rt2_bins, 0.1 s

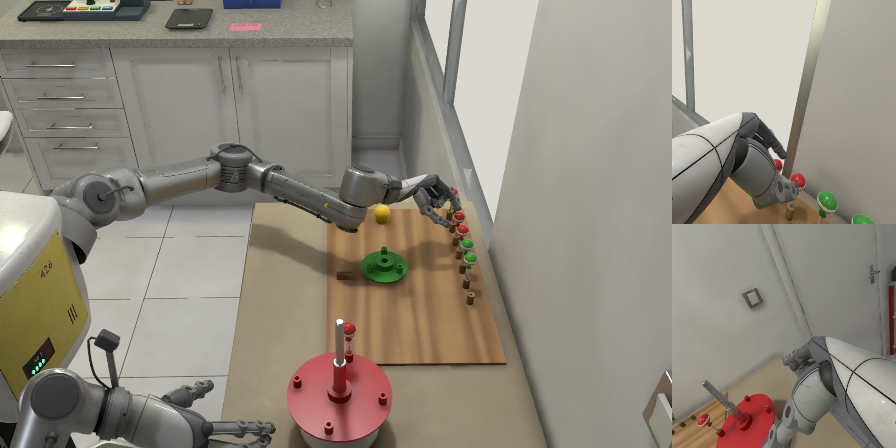R 510 -120 257, 43 73 -53, 85 -52 -2, 104, tips 9 -10 133, 25 112 135, 7 113 135, -11 113 131. L 784 551 130, 75 -15 -64, -38 -90 -24, 22, tips 14 -24 134, 16 -78 136, 7 -47 80, -11 -44 71. Base. Camera 752 -586 986, -16 76 -62, 98 20 0

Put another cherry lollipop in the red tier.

0 128 128 128 128 128 128 0 128 128 128 128 128 128 128 128 128 128 128 128 128 128 127 128 128 128 200 128 128 128 128 128 128 128 128 128 128 128 128 128 128 128
